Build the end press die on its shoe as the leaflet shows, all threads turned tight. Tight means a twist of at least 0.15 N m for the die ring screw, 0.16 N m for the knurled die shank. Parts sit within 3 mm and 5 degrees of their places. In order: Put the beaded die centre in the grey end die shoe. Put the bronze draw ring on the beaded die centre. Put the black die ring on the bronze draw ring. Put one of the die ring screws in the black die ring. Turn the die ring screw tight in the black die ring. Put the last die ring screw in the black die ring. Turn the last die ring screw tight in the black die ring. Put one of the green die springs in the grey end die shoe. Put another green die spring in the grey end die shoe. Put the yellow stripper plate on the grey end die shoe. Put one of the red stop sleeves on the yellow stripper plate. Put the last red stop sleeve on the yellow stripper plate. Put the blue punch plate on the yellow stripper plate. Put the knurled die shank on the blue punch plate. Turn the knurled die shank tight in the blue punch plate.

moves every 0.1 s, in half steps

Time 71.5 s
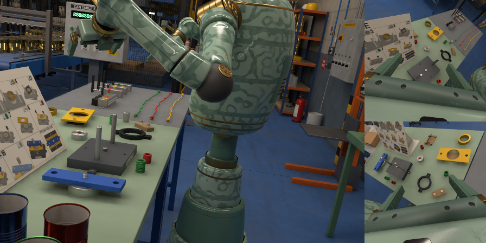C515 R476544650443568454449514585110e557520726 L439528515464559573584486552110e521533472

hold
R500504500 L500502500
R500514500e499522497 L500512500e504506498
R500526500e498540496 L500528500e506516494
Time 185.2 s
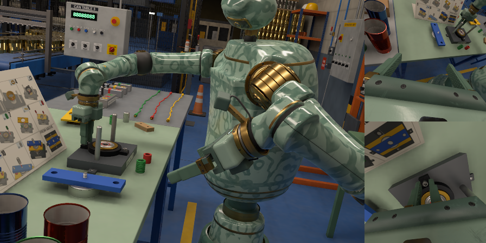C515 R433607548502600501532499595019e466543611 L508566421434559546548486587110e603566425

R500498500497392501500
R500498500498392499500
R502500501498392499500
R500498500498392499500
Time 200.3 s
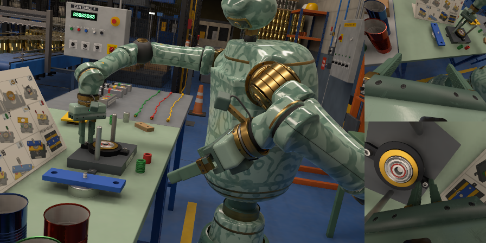C515 R433607547502600500422502437019e465532609 L508566421434559546548486587110e603566425

R501500503502500501500
hold
R500500500500500500490
hold
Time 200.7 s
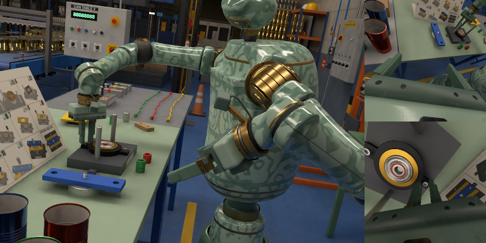C515 R433607548502600501422502437019e465532609 L508566421434559546548486587110e603566425

hold
hold
R500500500500508500500
R500500500500544500497
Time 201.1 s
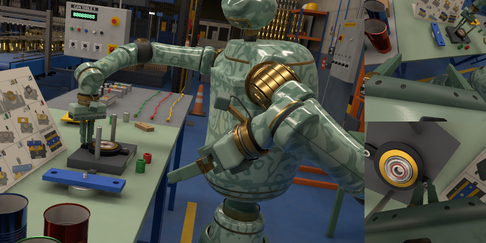C515 R433607548502600500418502442011e465532609 L508566421434559546548486587110e603566425

R500500500502582501500
R500500500502602501500
R500500500502606501500e501520505
R500500500502606501500
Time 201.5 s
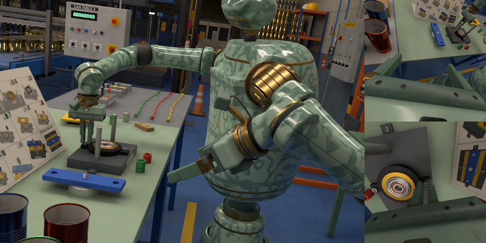C515 R433607548502600501401502512011e465535609 L508566421434559546548486587110e603566425

R500500500502606501500
R502500501502606501500
R502500501502604501500
R502500501502604501500
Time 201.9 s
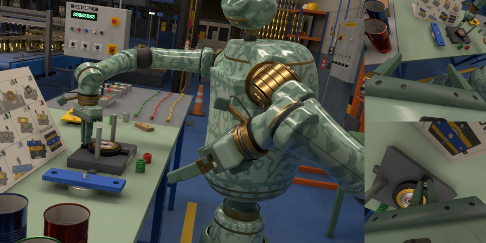C515 R433607548502600501438501579011e466538610 L508566421434559546548486587110e603566425

R503500499502606501500
R503500499502606501500
R503500499502606501500
R503500499502606501500
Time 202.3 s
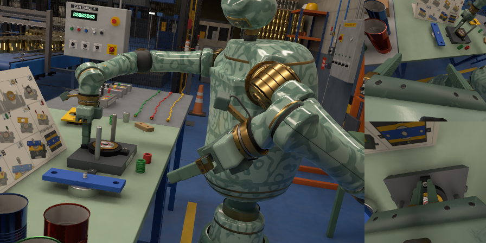C515 R433607548501600501513499599011e466541611 L508566421434559546548486587110e603566425

R503500499500606500500
R503500499500604500500
R500500500501604498500
R500500500503606499500
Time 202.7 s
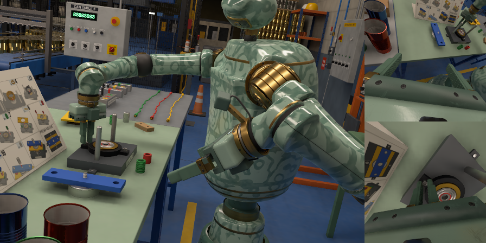C515 R433607548502600500572499569012e466545611 L508566421434559546548486587110e603566425

R500500500502606501500
R502500501502606501500
R502500501502606501500
R502500501503606499500e507528497
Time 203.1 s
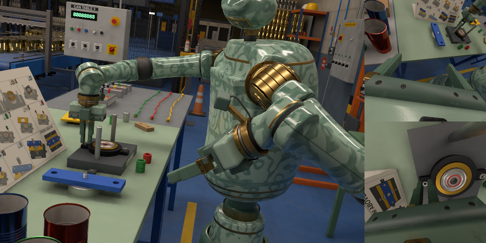C515 R433607548501600501599499488012e467549611 L508566421434559546548486587110e603566425

R502500501500606500500
R501500498500606500500
R501500498502598501500
R499500497500562500500
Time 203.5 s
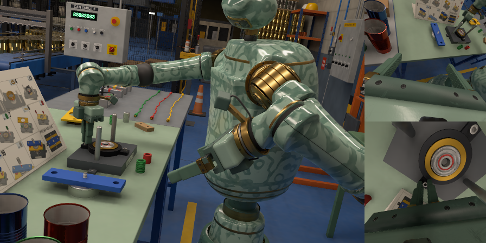C515 R433607548502600501566500425011e468554610 L508566421434559546548486587110e603566425

hold
R498500499500504500500
hold
hold
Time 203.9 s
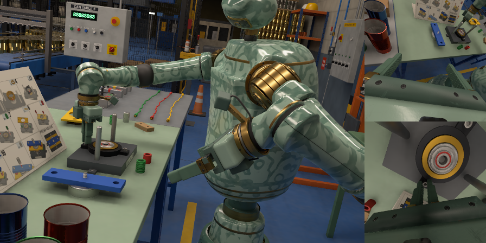C515 R433607548502600501562499422011e469555610 L508566421434559546548486587110e603566425

R498500499499500502508
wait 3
R502500501
hold
hold
